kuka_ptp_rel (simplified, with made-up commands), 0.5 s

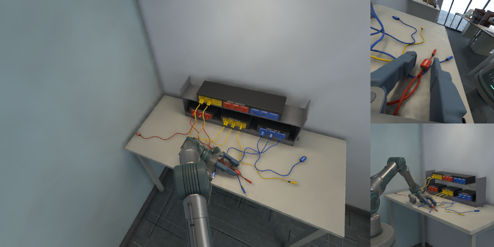R joints -28 61 76 -51 97 -35, 588 85 25, -10 -93 -35, -99 11 0, 36. Torso joints 26. Base. Camera 151 27 945, 54 34 -77, 38 -91 -13

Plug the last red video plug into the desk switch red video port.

PTP_REL {A1 0.83, A2 -0.10, A3 1.04, A4 -0.57, A5 -1.03, A6 0.37}
